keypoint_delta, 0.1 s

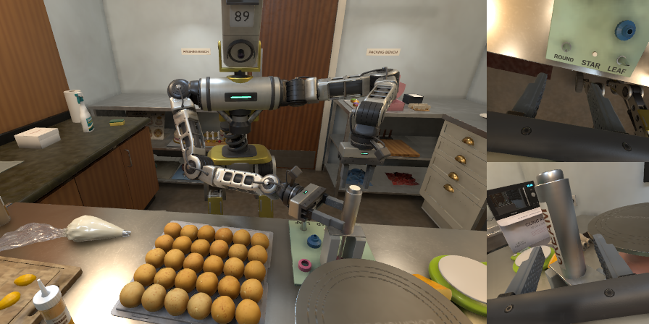R 241 381 487, 76 0 -65, -65 -1 -76, 64. L 326 382 644, 0 100 0, -100 0 10, 54. Base. Camera 560, 0 44 90, 100 0 0

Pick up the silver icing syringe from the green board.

R511500491499500499499500500 L500500500 B500500500
